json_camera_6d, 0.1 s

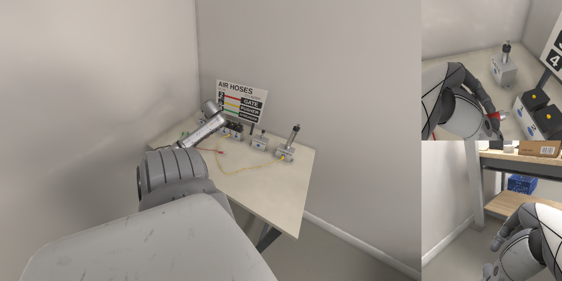R 519 554 237, 20 26 94, 94 23 -26, 10, tips 17 32 122, 18 70 124, 7 47 80, -11 44 72. L 28 -118 908, 48 40 78, 74 29 -61, 0, tips 18 -40 122, 20 -63 123, 7 -49 67, -11 -47 59. Base. Head 70 41. Camera 1483, 0 -75 -66
{"right": {"position": [0.519, 0.554, 0.237], "rotation": [0.281, -0.938, 0.202, 0.939, 0.225, -0.260], "gripper": 0.010, "thumb": [0.017, 0.032, 0.122], "index": [0.018, 0.070, 0.124], "middle": [0.007, 0.047, 0.080], "ring": [-0.011, 0.044, 0.072]}, "left": {"position": [0.028, -0.118, 0.908], "rotation": [0.471, -0.869, 0.152, 0.738, 0.294, -0.607], "gripper": 0.000, "thumb": [0.018, -0.040, 0.122], "index": [0.020, -0.063, 0.123], "middle": [0.007, -0.049, 0.067], "ring": [-0.011, -0.047, 0.059]}, "base": [0.000, 0.000, 0.000], "head": [1.225, 0.719]}

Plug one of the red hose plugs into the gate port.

{"right": {"position": [0.519, 0.554, 0.237], "rotation": [0.281, -0.938, 0.201, 0.939, 0.226, -0.260], "gripper": 0.010, "thumb": [0.016, 0.031, 0.122], "index": [0.017, 0.070, 0.124], "middle": [0.007, 0.047, 0.080], "ring": [-0.011, 0.044, 0.072]}, "left": {"position": [0.014, -0.101, 0.953], "rotation": [0.453, -0.877, 0.163, 0.755, 0.280, -0.592], "gripper": 0.000, "thumb": [0.021, -0.062, 0.112], "index": [0.023, -0.043, 0.112], "middle": [0.007, -0.049, 0.068], "ring": [-0.011, -0.047, 0.060]}, "base": [0.000, 0.000, 0.000], "head": [1.224, 0.719]}
